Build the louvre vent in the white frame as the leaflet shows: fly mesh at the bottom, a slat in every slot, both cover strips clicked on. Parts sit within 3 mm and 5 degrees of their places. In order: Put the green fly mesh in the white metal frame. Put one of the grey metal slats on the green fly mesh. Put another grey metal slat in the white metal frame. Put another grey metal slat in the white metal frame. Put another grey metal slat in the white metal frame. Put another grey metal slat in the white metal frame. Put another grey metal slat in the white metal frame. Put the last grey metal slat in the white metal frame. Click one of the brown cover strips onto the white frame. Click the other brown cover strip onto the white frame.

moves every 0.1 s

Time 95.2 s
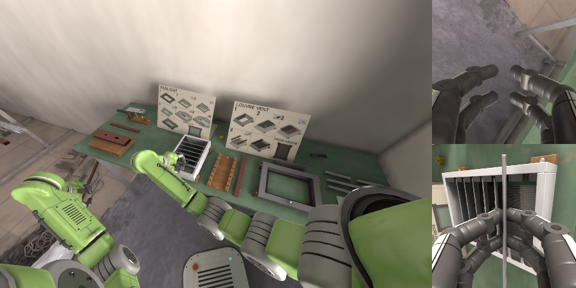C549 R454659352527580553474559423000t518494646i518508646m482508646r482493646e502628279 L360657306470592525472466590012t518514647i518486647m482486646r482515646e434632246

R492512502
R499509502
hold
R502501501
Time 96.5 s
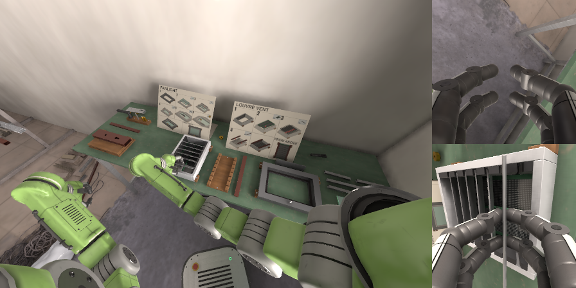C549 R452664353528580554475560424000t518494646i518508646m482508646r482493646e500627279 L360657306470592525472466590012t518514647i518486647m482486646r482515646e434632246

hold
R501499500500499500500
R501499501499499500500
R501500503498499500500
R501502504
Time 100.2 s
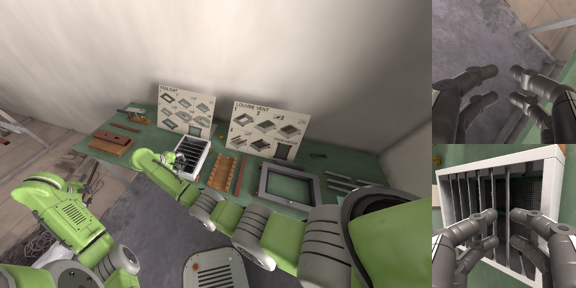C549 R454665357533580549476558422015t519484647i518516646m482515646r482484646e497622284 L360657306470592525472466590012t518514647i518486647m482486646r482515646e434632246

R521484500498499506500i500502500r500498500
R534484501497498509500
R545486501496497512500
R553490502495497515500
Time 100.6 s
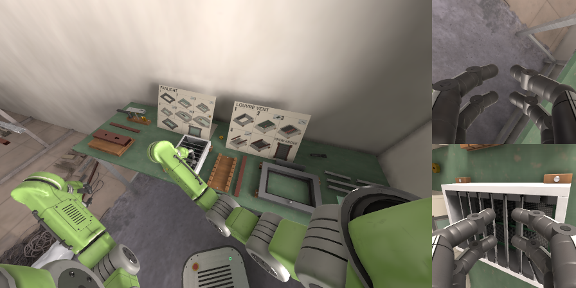C549 R468659357519587546471550418018t519483647i518517646m482517646r482483646e509630282 L360657306470592525472466590012t518514647i518486647m482486646r482515646e434632246

R558493502494497517500
R560495502494496517500
R560496502495496516500
R559497501496497513500
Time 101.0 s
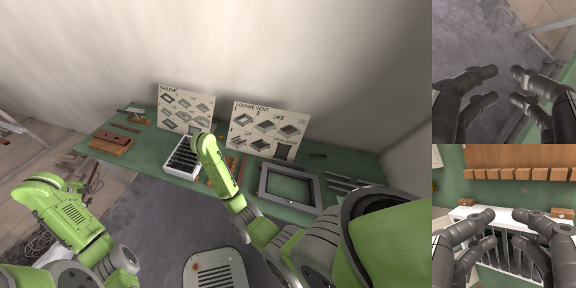C549 R488657358497592540466537413018t519483647i518517646m482517646r482483646e528639278 L360656306470592525472466590012t518514647i518486647m482486646r482515646e433632246

R559497501497498509500
R558498501498499504500
R557499501499500500500
R557500501499501496500
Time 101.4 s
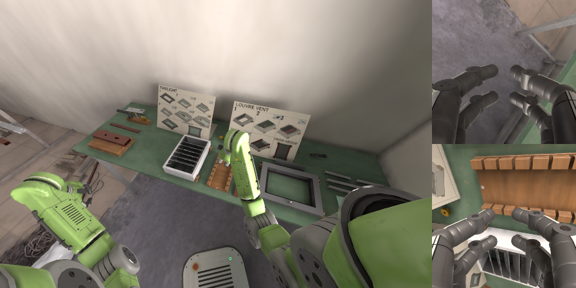C549 R512656359488592537465531412018t519483647i518517646m482517646r482483646e540641274 L360656306470592525472466590012t518514647i518486647m482486646r482515646e433632246

R557500501500501494500
R557501501500501494500
R557501501500501494500
R557500501500501493500
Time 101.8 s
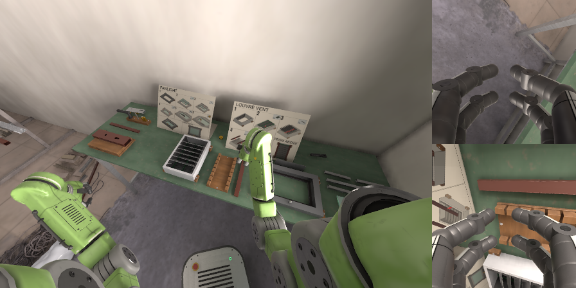C549 R536657360495593537467534412018t519483647i518517646m482517646r482483646e546641272 L360656306470592525472466590012t518514647i518486647m482486646r482515646e433632246

R557500501500501493500
R557502501500501494500
R557502501499501495500
R556503502497501496500
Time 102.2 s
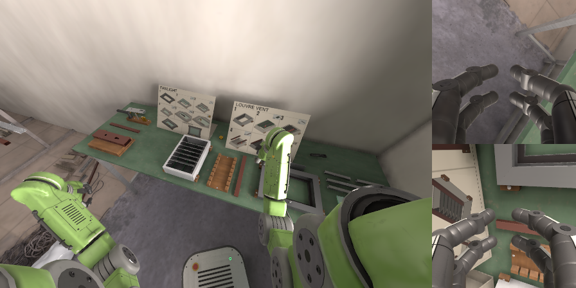C549 R560657361502593537469536412018t519483647i518517646m482517646r482483646e551640273 L360656306470592525472466590012t518514647i518486647m482486646r482515646e433632246

R556504502496501497500
R557505501495501498500
R557506501494500498500
R556506502493500498500
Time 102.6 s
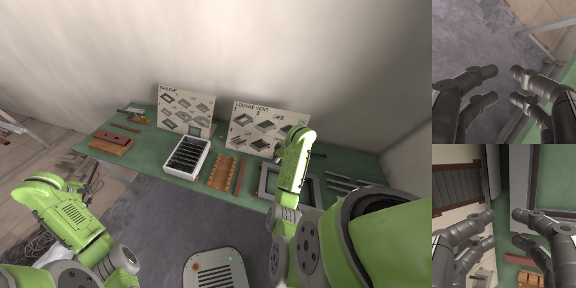C549 R587660362505596529469529409018t519483647i518517646m482517646r482483646e558637279 L360656306470592525472466590012t518514647i518486647m482486646r482515646e433632246

R554507502494500498500
R549510502495501499500
R541513502495501499500
R530514503
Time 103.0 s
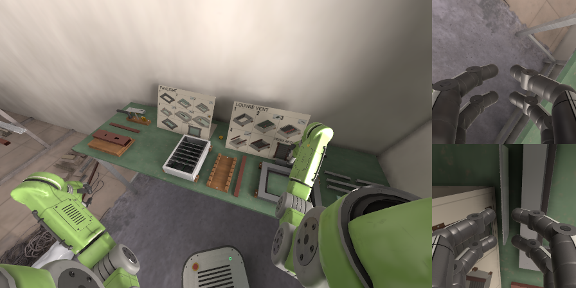C550 R606665363506598521469521407018t519483647i518517646m482517646r482483646e567633286 L360656306470592525472466590012t518514647i518486647m482486646r482515646e433632246

R519515503498500499500
R509513502
R503509501
hold
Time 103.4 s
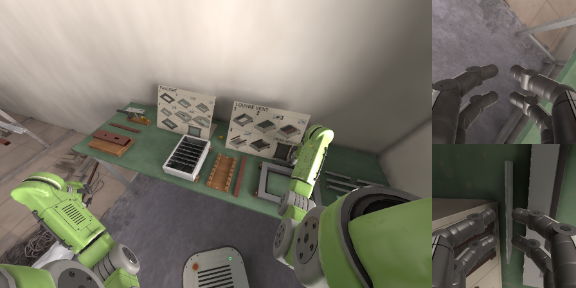C550 R610670364506598519469520407018t519483647i518517646m482517646r482483646e570633288 L360656305470592525472466590012t518514647i518486647m482486646r482515646e433632246

R499501499
hold
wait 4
R499499499
hold
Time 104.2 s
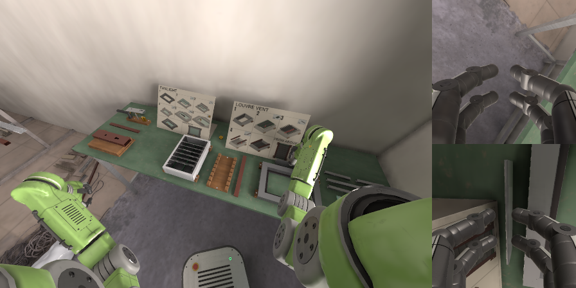C550 R610670364506598519469520407018t519483647i518517646m482517646r482483646e570633288 L360656306470592525472466590012t518514647i518486647m482486646r482515646e433632246

hold
hold
R499502499
R499504499
R500508499
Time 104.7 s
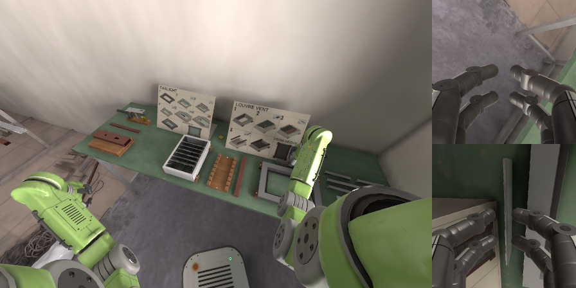C549 R609671364506598519469520407018t519483647i518517646m482517646r482483646e569633287 L360656306470592525472466590012t518514647i518486647m482486646r482515646e433632246

R500510499
R500512499
R500512499t500503500i500498500m500498500r500502500
R500509499t500505500i500495500m500495500r500504500
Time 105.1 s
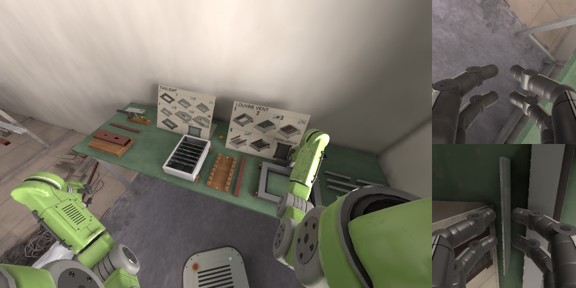C549 R609675364506598519469520407018t519483647i518517646m482517646r482483646e569635287 L360656306470592525472466590012t518514647i518486647m482486646r482515646e433632246

R500505499t500505500r500504500
R500502499t500505500i500495500m500495500r500505500
Rt500505500i500495500m500495500r500505500
Rt500505500i500495500m500495500r500505500
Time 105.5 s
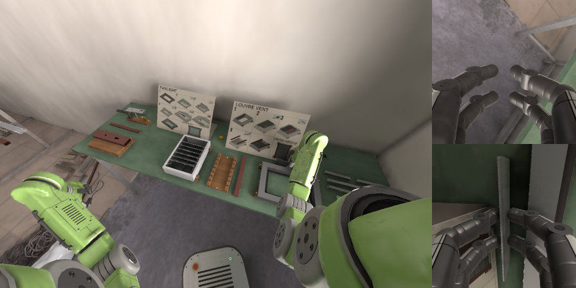C550 R609678364506598519469520407004t519490647i518511647m482511647r482489647e569635286 L360656306470592525472466590012t518514647i518486647m482486646r482515646e433632246

Rt500505500i500495500m500495500r500505500
Rt500500499i500499500m500497500r500505500
R499497499t500504498i500495498m500495498r500504498
R499494498t500509496i500487494m500488494r500511495
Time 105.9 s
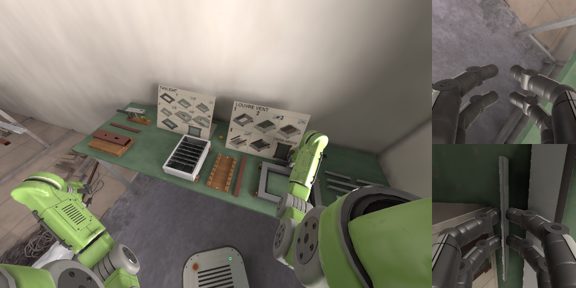C549 R609677364506598519469520407001t519491647i518509647m482509647r482492647e569635286 L360656306470592525472466590012t518514647i518486647m482486646r482515646e433632246

R499486497t500514493i500481490m500481489r500517490
R499477495t500514493i500480489m500480489r500518490
R496467494m500481490
R492461492501500500500i500480490
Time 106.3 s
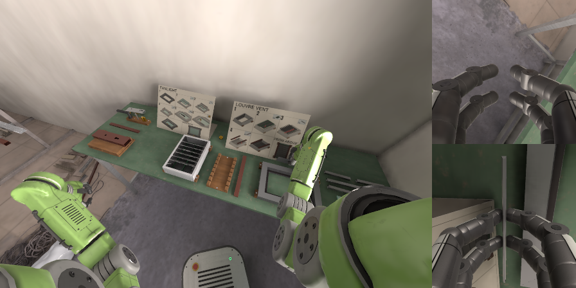C550 R609669362507598520469521407000t519494646i518508646m482507646r482493646e569633286 L360656305470592525472466590012t518514647i518486647m482486646r482515646e433632246

R483461491
R474466490502499500500
R463476491504499501500
R454484492505499501500
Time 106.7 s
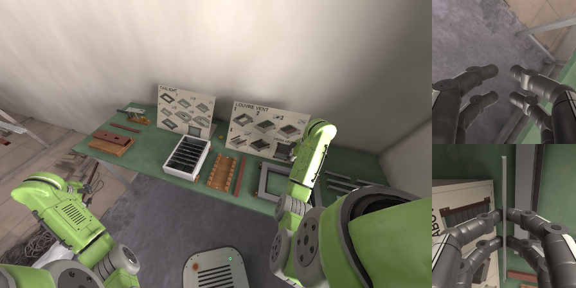C549 R598655359507597524470525408000t519494646i518508646m482507646r482493646e565632283 L360656306470592525472466590012t518514647i518486647m482486646r482515646e433632246

R447490493505500501500
R444493493505500501500
R443494493505499502500
R443495493505499502500
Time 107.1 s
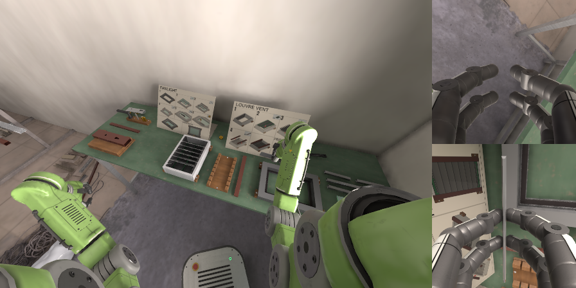C549 R576651356506595532470532410000t519494646i518508646m482507646r482493646e555636275 L360656306470592525472466590012t518514647i518486647m482486646r482515646e433632246

R443496493504499503500
R444496493503499504500
R444496493502499504500
R444496493501498505500
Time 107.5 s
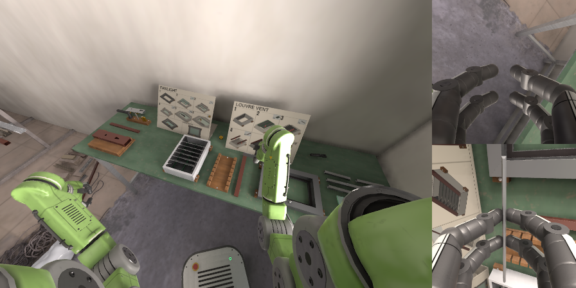C549 R552650354502593537470535412000t519494646i518508646m482507646r482493646e549638270 L360656306470592525472466590012t518514647i518486647m482486646r482515646e433632246

R443496493500498506500
R444496494499498507500
R444496494499498507500
R445496493499499507500
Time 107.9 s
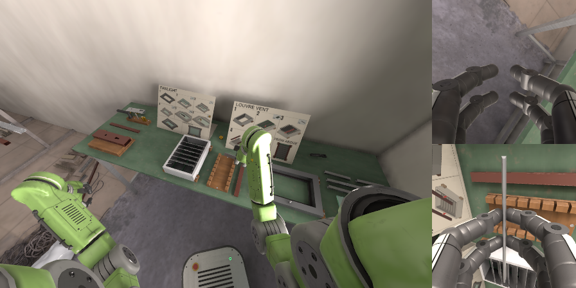C549 R531648351495593536469533411000t519494646i518508646m482507646r482493646e544638270 L360656306470592525472466590012t518514647i518486647m482486646r482515646e433632246

R444496493499499506500
R445497493499498506500e486496504 Le500501500
R445498494501498504500
R444500493502499502500
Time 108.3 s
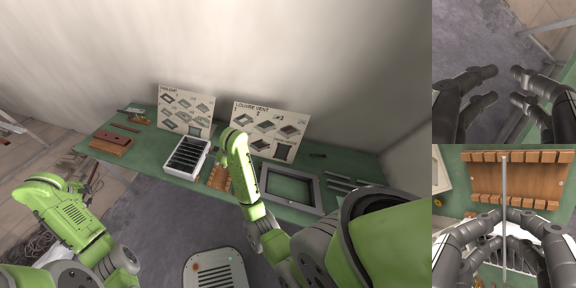C549 R505648348487593535469530410000t519494646i518508646m482507646r482493646e538638272 L360657306470592525472466590012t518514647i518486647m482486646r482515646e433633246

R444503493504500499500
R444505493506501497500
R444508493508501494500
R443509492509502492500
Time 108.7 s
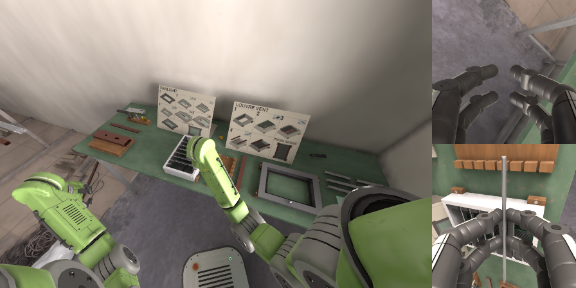C549 R481650346493590542469538413000t519494646i518508646m482507646r482493646e528638273 L360657306470592525472466590012t518514647i518486647m482486646r482515646e433632246

R444510492510502492500
R445510493510502492500
R451512495509501492500
R460514497507501494500
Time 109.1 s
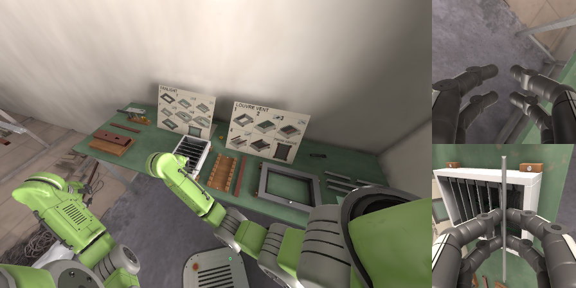C549 R459655344506584554473553420000t519494646i518508646m482507646r482493646e514635272 L360657306470592525472466590012t518514647i518486647m482486646r482515646e434633246

R472515499505500496500
R482514501504500497500
R492511502
R498508501
